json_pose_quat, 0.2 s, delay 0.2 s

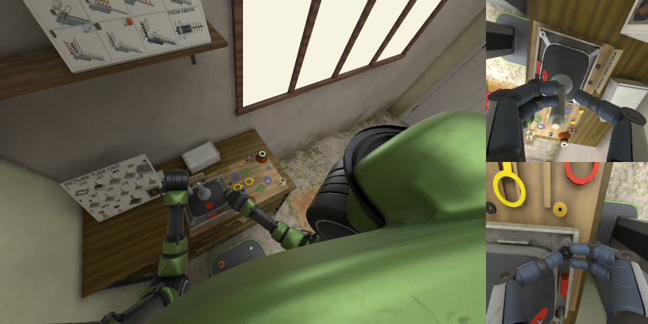R 378 -100 878, 0 -1 -100, -98 -19 0, 9, tips 0 -14 129, 12 13 131, -12 11 131. L 480 86 1070, 0 0 -100, 98 20 0, 19, tips 0 18 130, 12 -18 131, -12 -17 130. Base. Camera 94 -30 1808, 47 -23 -85, -43 -90 0
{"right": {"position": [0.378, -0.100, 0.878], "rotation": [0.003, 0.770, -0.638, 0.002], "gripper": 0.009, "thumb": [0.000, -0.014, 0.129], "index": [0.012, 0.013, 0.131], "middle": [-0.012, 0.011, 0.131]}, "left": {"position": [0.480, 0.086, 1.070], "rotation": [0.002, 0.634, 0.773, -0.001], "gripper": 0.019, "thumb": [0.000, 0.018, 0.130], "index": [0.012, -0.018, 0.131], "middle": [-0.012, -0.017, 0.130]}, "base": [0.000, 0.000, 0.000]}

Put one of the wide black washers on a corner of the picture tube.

{"right": {"position": [0.378, -0.101, 0.876], "gripper": 0.000, "thumb": [0.000, -0.010, 0.128], "index": [0.012, 0.009, 0.129], "middle": [-0.012, 0.008, 0.129]}, "left": {"rotation": [0.001, 0.635, 0.773, -0.001], "middle": [-0.012, -0.017, 0.131]}}
